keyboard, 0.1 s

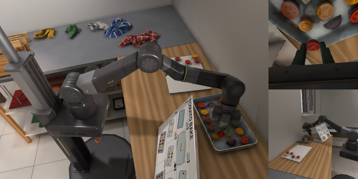R 290 858 525, -17 90 -40, 92 1 -39, 31. Base. Camera 938, -9 71 70, 99 13 0

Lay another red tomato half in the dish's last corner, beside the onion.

> f13 s5 x2
